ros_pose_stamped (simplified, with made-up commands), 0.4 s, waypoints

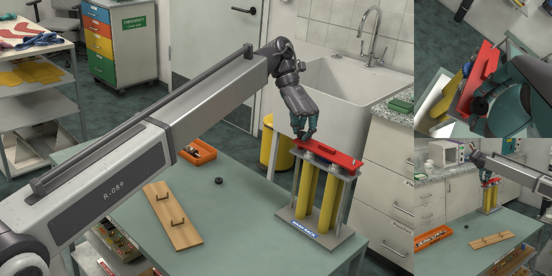R 808 236 274, 1 0 -100, 17 -99 0, 23, tips 15 28 122, 25 66 123, 7 66 123, -8 28 65, -17 31 57. Base. Camera 147 -568 818, 37 79 -49, 91 -41 2
pose: {position: {x: 0.8075, y: 0.2358, z: 0.2743}, orientation: {x: -0.996, y: -0.084, z: -0.005, w: 0.001}}
gripper: {position: 0.0228}
thumb: {thumb_x: 0.0148, thumb_y: 0.0282, thumb_z: 0.1219}
index: {index_x: 0.0246, index_y: 0.0656, index_z: 0.1232}
middle: {middle_x: 0.0066, middle_y: 0.0664, middle_z: 0.1235}
ring: {ring_x: -0.0079, ring_y: 0.0284, ring_z: 0.0654}
little: {little_x: -0.0170, little_y: 0.0310, little_z: 0.0566}
base: {forward: 0.0000, left: 0.0000, turn_left: 0.000}

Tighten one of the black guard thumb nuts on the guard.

pose: {position: {x: 0.8069, y: 0.2359, z: 0.2754}, orientation: {x: -0.929, y: -0.371, z: -0.008, w: 0.000}}
gripper: {position: 0.0321}
thumb: {thumb_x: 0.0147, thumb_y: 0.0226, thumb_z: 0.1220}
index: {index_x: 0.0239, index_y: 0.0712, index_z: 0.1229}
middle: {middle_x: 0.0063, middle_y: 0.0724, middle_z: 0.1223}
ring: {ring_x: -0.0078, ring_y: 0.0283, ring_z: 0.0686}
little: {little_x: -0.0170, little_y: 0.0310, little_z: 0.0597}
base: {forward: 0.0000, left: 0.0001, turn_left: 0.000}
